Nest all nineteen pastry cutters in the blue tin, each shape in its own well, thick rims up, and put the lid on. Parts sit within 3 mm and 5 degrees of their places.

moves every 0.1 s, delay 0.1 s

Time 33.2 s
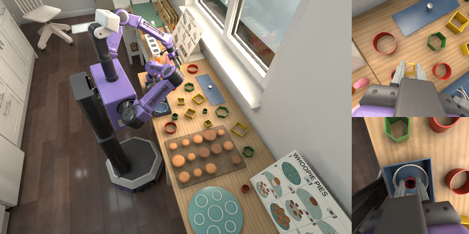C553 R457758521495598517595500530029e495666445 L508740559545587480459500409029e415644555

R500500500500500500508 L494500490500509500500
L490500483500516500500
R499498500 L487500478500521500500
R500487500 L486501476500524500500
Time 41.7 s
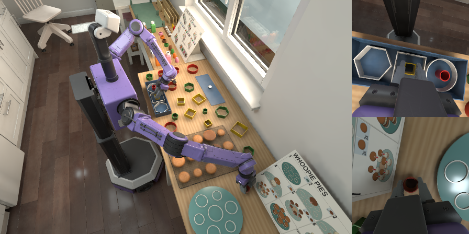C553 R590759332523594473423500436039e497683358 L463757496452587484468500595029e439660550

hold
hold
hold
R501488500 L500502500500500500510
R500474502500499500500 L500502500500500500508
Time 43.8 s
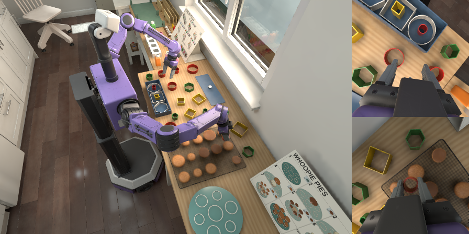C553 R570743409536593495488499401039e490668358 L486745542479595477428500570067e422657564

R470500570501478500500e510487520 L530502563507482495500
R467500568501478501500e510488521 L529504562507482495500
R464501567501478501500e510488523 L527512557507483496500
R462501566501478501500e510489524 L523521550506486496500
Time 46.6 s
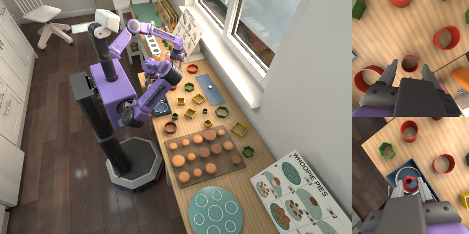C553 R459745522504594535600499491039e492655437 L500755571492598484411500546067e429667566

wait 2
R499500500
hold
R499505500 L500505500
R498514501 L500514500
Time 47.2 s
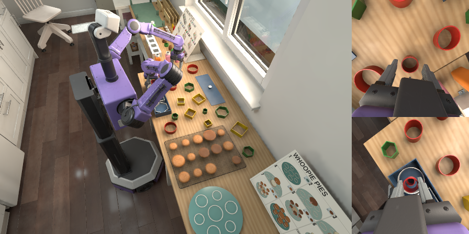C553 R458746522503594535600500492039e492655438 L500755571492598484411500546067e429667566

R498524501 L500518501
R498530501 L500513501
R499529500e500511513 L501505501500500500470
R500523499
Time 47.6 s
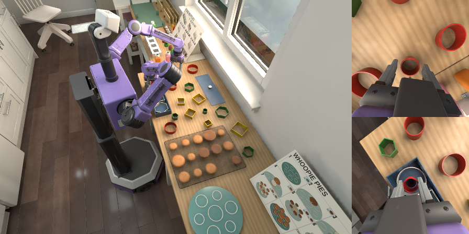C553 R457753522503594535600500491039e491658442 L500760572492598484411500546067e430669567

R500515499 L500499499
hold
R500503500
hold
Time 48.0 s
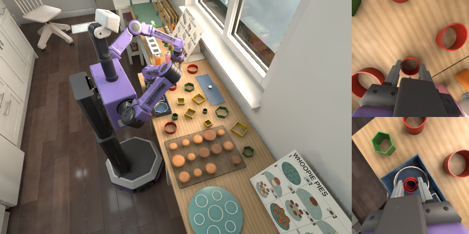C553 R457758522503594535600500491039e492660443 L500760571492598484411500546049e430669567

hold
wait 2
R500501500500500500510
R500501500500500500509
hold
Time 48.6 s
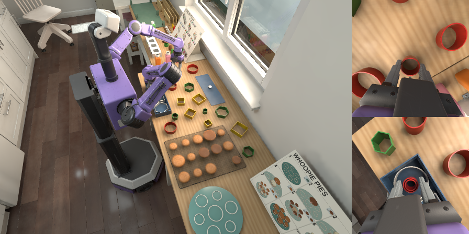C553 R457759522503594535600500491048e491660444 L500760572492598484411500546049e430669567

hold
L500493500
L500482500
R500493500 L496468495
R499482500 L489456486
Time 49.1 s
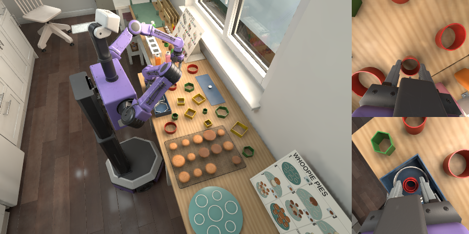C553 R458759522503594535600500491048e491660444 L500757572492598484411500546049e429667566

R506470496499500500500 L478458474
R517462489498501500500e512489470 L467469461
R532466479497502501500e520494460 L459484451
R545477471495502501500e525500455 L456494446
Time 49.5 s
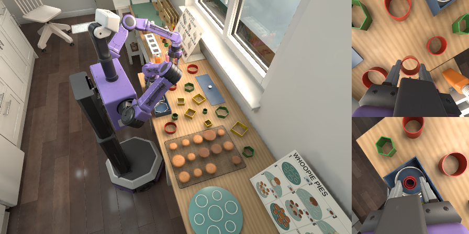C553 R460749521504594534600499491048e494656436 L493744563493599485411501546049e419655565

R554490465494502501500e525505454 L455498444
R559498463493503501500e524508455 L455500444
R560502462492503501500e521510456 L454500444
R560502462492503501500e518511458 L454500445
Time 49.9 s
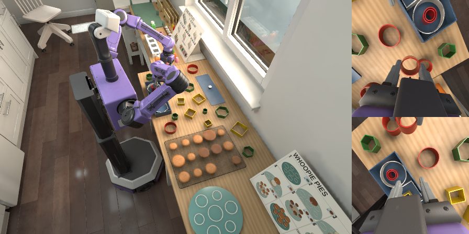C553 R477745510503596529599500488048e502658420 L478744545493599485411500546049e408647562

R560502462492503501500e515512459 L454500446
R560502462493503501500e512512461 L456501447
R560502462493503501500e510512464 L462504454
R560502462493503500500e508512467 L472509466
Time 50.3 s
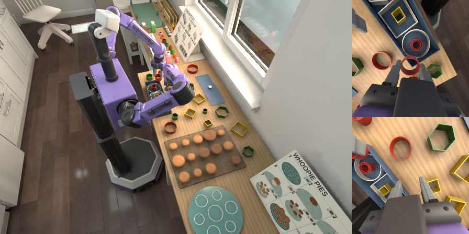C553 R497745498502598521599501485048e507662407 L463744528492599485411500546049e401641558

R560502462492503500500e506512470 L483511480
R560502462492503500500 L492508491
R561502462492503501500 L497504497
R560502462493503501500
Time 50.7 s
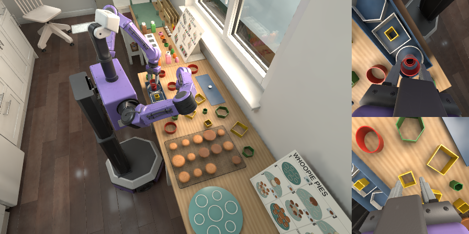C553 R516746485502599513598500482048e508666397 L457747521492598484411500546049e402641557

R560501462493503501500e504512485
R559502462493503501500e504512488
R557507464493503501500e505514493
R552517467493502501500e506515498
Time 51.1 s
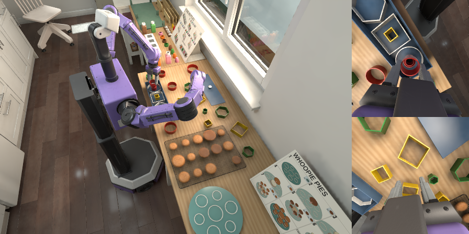C553 R536746473501600506598501479048e509670393 L457747521492598484411500546049e402640557

R540524474495502500500
R524527484497501500500
R511523493
hold
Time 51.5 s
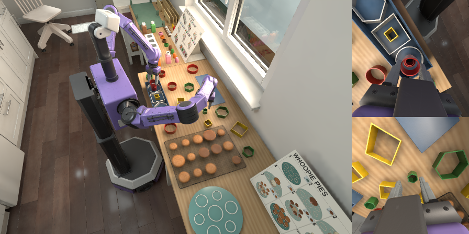C553 R548753465499600500597501477048e511674393 L457747521492598484411500546049e402640557

R500506500
hold
hold
hold
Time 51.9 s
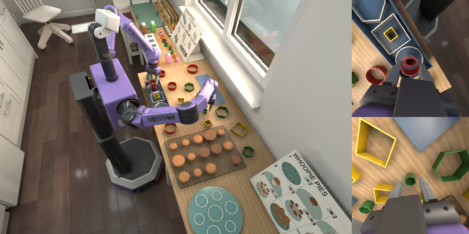C553 R548756465500600500597500477048e512675393 L457747521492598484411500546049e402640557

R500509500 L501509500499500500500
R500516500 L501518501498500501500
R500516500 L501528501
R500509501500500500468 L501530501
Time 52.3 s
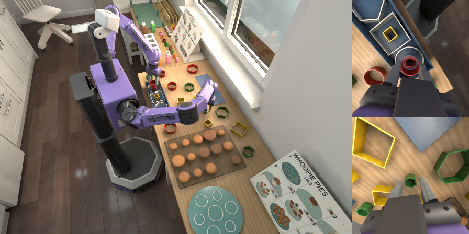C553 R548760464500600500597500477048e512676394 L458751521491598483411500546049e405642558

R500502500 L501526500
L500519500
L500511500
hold
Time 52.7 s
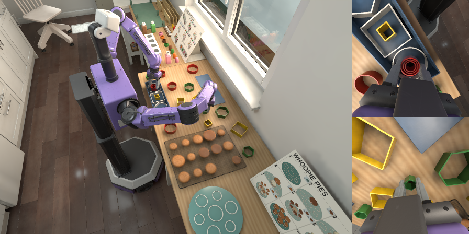C553 R548760464500600500597500477029e512676394 L458759521491598483411500546049e411644558

hold
hold
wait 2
R500488501 L500501500500500500510
R498476501e497493496 L500501500500500500509
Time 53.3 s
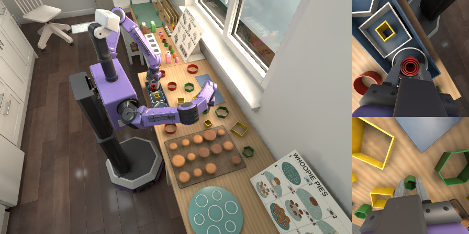C553 R548760464500600500597500477029e512676394 L458759521491598483411500546059e411645558

R490461502500498500500
R477455502500495500500 L499497500
R460462504500492500500 L499486500
R445476505499489500500 L500474503
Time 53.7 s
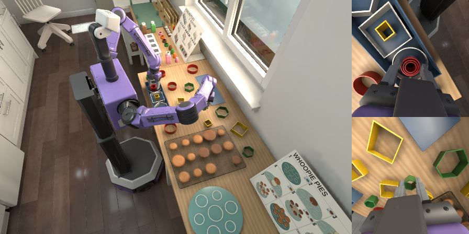C553 R543747465501600501598500481029e509670390 L458758521491598483411500546058e410644558

R435490507499487501500e492487490 L505465515
R431497507499486501500e494491493 L510463531
R430500507500486501500 L516473549
R430500507500485501500 L519485561500500500519
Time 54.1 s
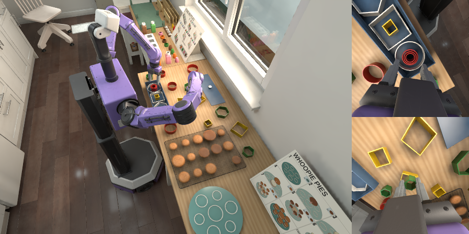C553 R521744467501600500600499496029e507666388 L460747529492598483411500546058e401643561

R430500507500485501500 L521496568501500500500
R430500507500486501500e496489511 L521502570
R430501507500486501500e497489515 L520511566
R430501507500486501500e497489520 L518519559
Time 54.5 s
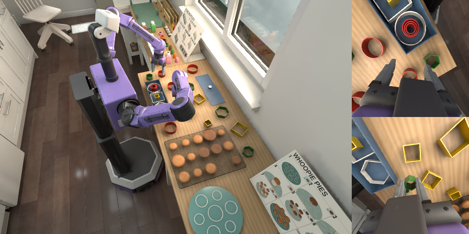C553 R499744470501600500599499512029e505662390 L467746551492598483411500546077e400649567

R432501507500486501500e496487525 L513526541
R436502506500487501500e496487528 L507528523
R449506505500490501500e498492526 L502521508
R464510502500493501500 L500511502501500499500
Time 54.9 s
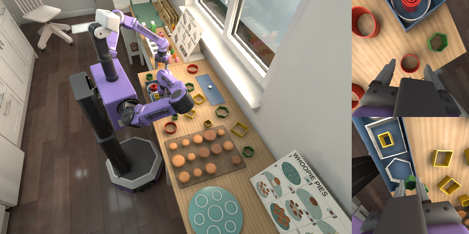C553 R478745472501600500596499527029e504658399 L471754561491598483411500546077e405655571

R481510501500496501500
hold
hold
hold
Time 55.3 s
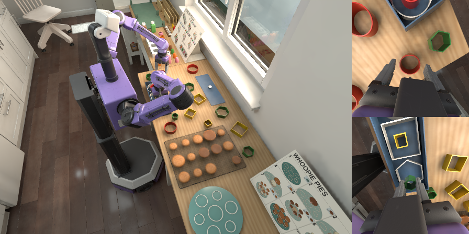C553 R473747473500600500595500530029e504658402 L471755561492598484411500546077e405655571

hold
R499509500 L500510499
R498519500 L500517500
R498528500500499500500 L500517500
R499530500e508513513 L501509501500500500470
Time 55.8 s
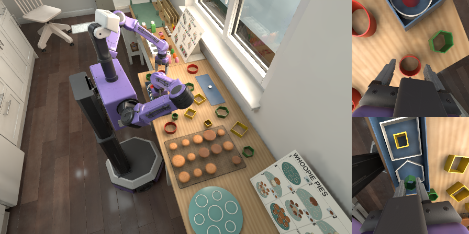C553 R473752473500600500595500530029e505659405 L471759561492598484411500546077e407657571

R500525500
R500519499
R500510500
hold
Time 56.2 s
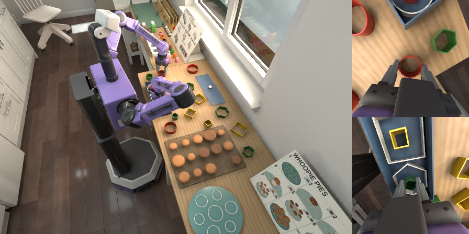C553 R473759473500600500595500531029e507663408 L471760561492598484411500546059e407657571

R500501500
hold
hold
R500500500500500500510 L500487500
R500500500500500500508 L499474498
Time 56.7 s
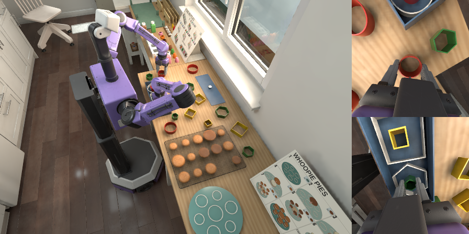C553 R473759473500600500595500531030e507663408 L471760561492598484411500546059e407657571

L497460489
R499498499 L492455476
R499489499 L487463459
R501477498 L482477445
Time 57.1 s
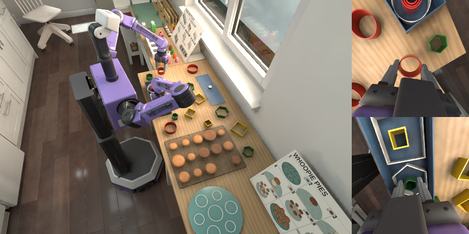C553 R473759473500600500595500531037e507662408 L470748557493598484411501546059e400650567

R509467493500496500500e495492472 L479490436
R519463486500490500500e496497458 L478497433
R530472476500484500500e500508447 L478500434
R537484470500480500519e501517444 L479502437
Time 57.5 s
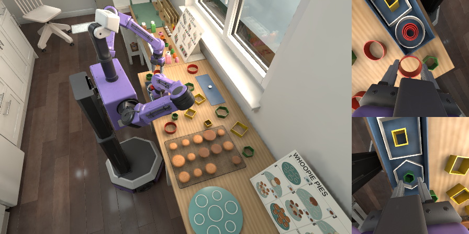C553 R476749470500600500593500536037e505661396 L463744537492598484411500546059e398643561

R541495466500478500500e500524444 L484507451
R542502466499478500500e499530447 L489511466
R540512468499479500500 L494510483
R536521472499481499500
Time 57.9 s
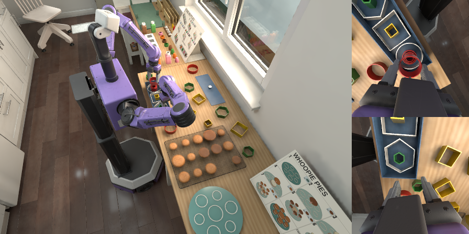C553 R489747459500600501582500558056e505670378 L458746522492598484411500546059e401640556

R524527480499487499500 L499502498500500500500
R513526489
R504518496
hold
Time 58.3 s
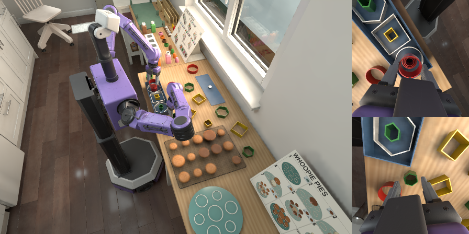C553 R497754453500600500573500569056e505676373 L457747521492598484411500546059e402640556

R500503500
hold
hold
hold
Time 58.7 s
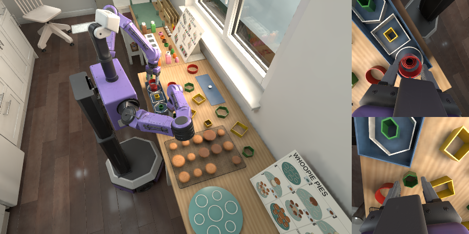C553 R497756453500600500573500569056e505676373 L457747521492598484411500546059e402640556

R500509500500499500500 L501509500499500501500
R500517500 L502518501498500501500
R500517500 L502527501
R501509500500500500470 L502530501
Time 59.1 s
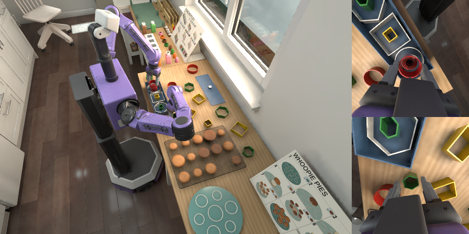C553 R497760453500600500572500569056e506678374 L458751521491598483411500546059e405642557

L500526500
L499519499
L499511499
L500505500
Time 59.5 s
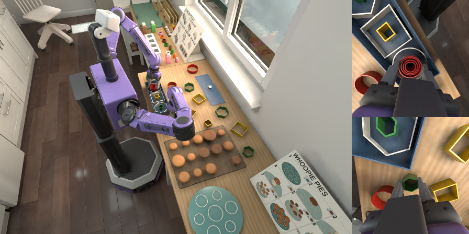C553 R497760453500600500572500569039e506678374 L458759521491598482411500546059e411644557

hold
hold
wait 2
R500489500 L500501501500500500510
R499478501 L500501501500500500509
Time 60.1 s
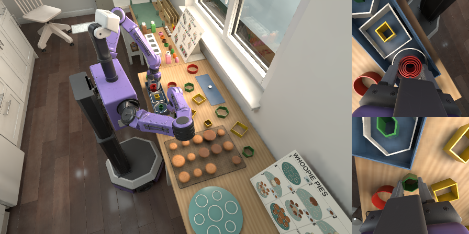C553 R497760453500600500572500569039e506678374 L458759521491598482411500546069e411644558

R494463505500503500500e494485498
R487456511500507500500 L500498500
R476462519500513500500 L500489499
R468475526500517500500 L502478500
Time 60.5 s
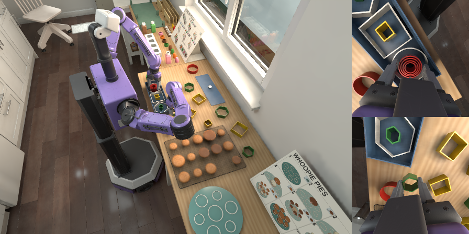C553 R494747456501600500577499564039e504671375 L458758521491598482411500546068e411644558

R461489531500520501500 L511467502
R460496533500522501500e500472550 L523462504
R461499532500522501500e498476551 L540470506
R464502530501520501500e496480548 L553482508501500500500
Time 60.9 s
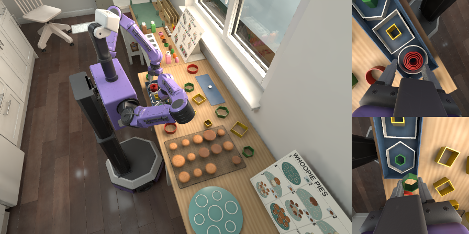C553 R481744466501600499590500544039e504661391 L464747522491598482411500546068e407642557

R472507524501516501500e497486539 L561494509
R481511516501511501500e498493529 L563502509501500500518
R490510509e500499517 L558512508501500499500
Re501501507 L549521506
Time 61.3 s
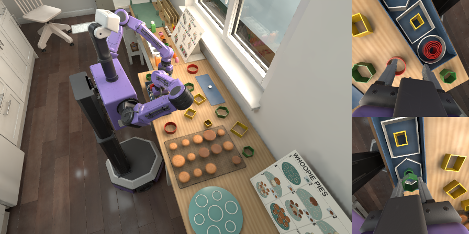C553 R473747472500600499595500531039e503657402 L484747525491598483411499546068e421647555

L532526504
L516525502
R499500500 L505518501
hold
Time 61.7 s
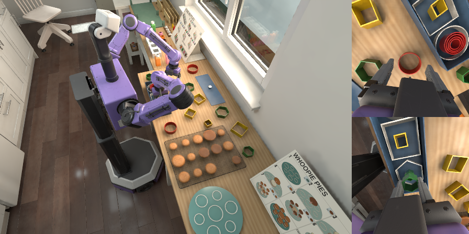C553 R473747473500600500595500530039e504657403 L492754526491598484411500546086e430653554

hold
hold
hold
hold
hold
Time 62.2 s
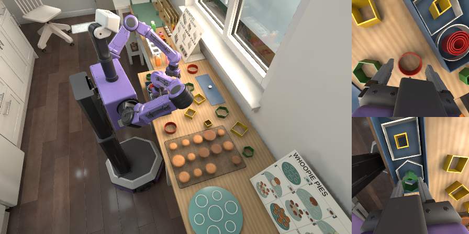C553 R473747473500600500595500530039e504657403 L492755526492598484411500546086e430653554

R500509500 L500509501
R500519499 L500517501
R500528499 L500517501
R500530500e508513513 L501510500500500500471
R499526500 L501502500
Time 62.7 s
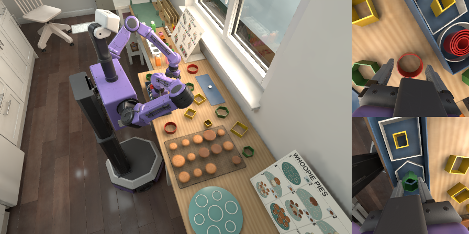C553 R473753473500600500595500530039e505660406 L492760526492598484411500546086e432655554

R499519500
R500511499
R500505500
hold
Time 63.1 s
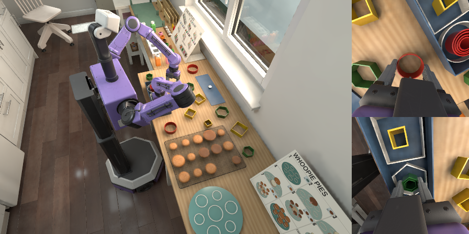C553 R473760472500600500595500530039e507662408 L492760526492598484411500546069e432655554

hold
hold
hold
R500501500500500500510 L500490500
R500501500500500500508 L499479500
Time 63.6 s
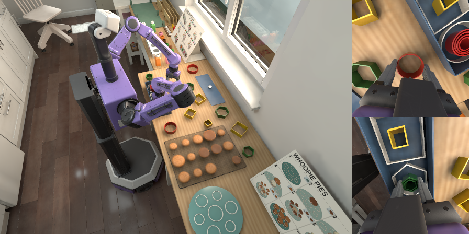C553 R473760473500600500595500530050e507662409 L492759526492598484411500546069e432655554

L493464499
R499497500 L484456497
R499487500 L468461495
R501476499 L454473493
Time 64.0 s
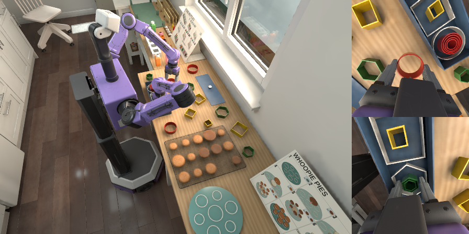C553 R473759473500600500595500530047e506662408 L488747525493598484411501546069e423648554

R513465495500499500500e495491470 L443487491
R527463488500498500500e496496457 L439495490
R543471481500496500500e499507448 L440500490
R555484475500496500509e501515447 L445502491
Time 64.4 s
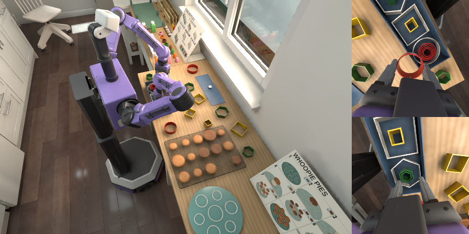C553 R480748470500600500595500532047e505660396 L469744523493598484411501546069e408642556

R562495473500495500500e501522449 L458507493
R565499472500495500500e499523454 L472510496
R565501472499495499500e498524459 L485510498
R566501471499495499500
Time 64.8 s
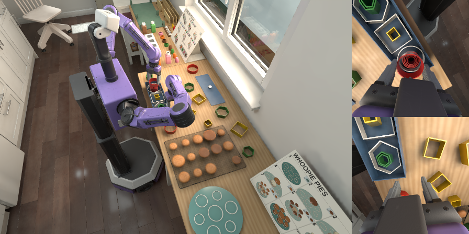C553 R500746461499600501593500537056e505667380 L458746521492598484411500546069e402640556

R566501471499495499500
R565501471499495499500
R565501471499495499500
R565501471499495499500
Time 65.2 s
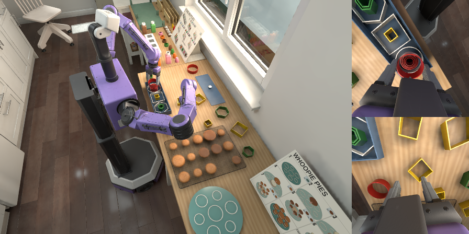C553 R521746452500600500590500543056e503674371 L457747521492598484411500546069e401640556

R565501471499495500500e500515490
R564503471499495500500e502515494
R560511473500496500500
R553520477500496499500
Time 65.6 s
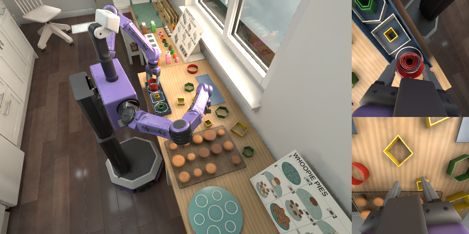C553 R542747442499600500588501548056e504678369 L457747521492598484411500546069e401640556

R536526484
R519527491
R507519497
hold
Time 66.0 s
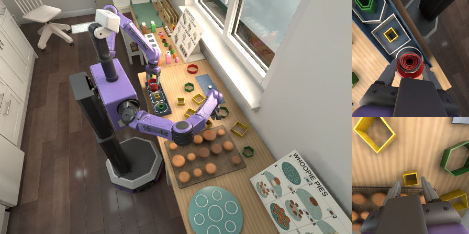C553 R551755438499600500587500550056e505682370 L457747521492598484411500546069e401640556

R500503500
hold
hold
hold
R500509500 L501509501
